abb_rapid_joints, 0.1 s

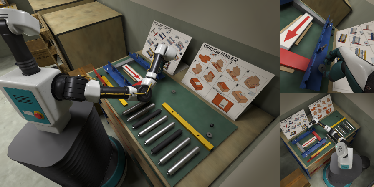R joints 48 48 76 68 -92 -42, 561 -490 62, 0 -1 -100, 80 61 0, 23, tips 10 26 124, 23 64 125, 6 65 125, -10 40 66, -21 39 59. Torso joints 212. Base. Camera -328 -589 757, 66 20 -73, 22 -97 -6
MoveAbsJ [48.0,48.0,76.0,67.9,-91.9,-42.0], vmax, fine, tool0;
g_MoveTo 23.3;
Set_thumb [9.8,26.1,124.3];
Set_index [23.0,63.8,124.9];
Set_middle [6.0,65.0,125.4];
Set_ring [-10.0,40.3,66.3];
Set_little [-21.5,38.7,59.1];
Set_torso [211.9];
Set_base [0.0,0.0,0.0];

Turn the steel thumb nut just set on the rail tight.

MoveAbsJ [43.4,50.8,81.3,71.6,-90.0,-38.7], vmax, fine, tool0;
g_MoveTo 21.3;
Set_thumb [16.2,29.1,124.4];
Set_index [23.2,65.0,125.2];
Set_middle [6.0,64.9,125.5];
Set_ring [-10.1,39.9,65.9];
Set_little [-20.7,38.8,58.6];
Set_base [0.0,0.1,0.0];
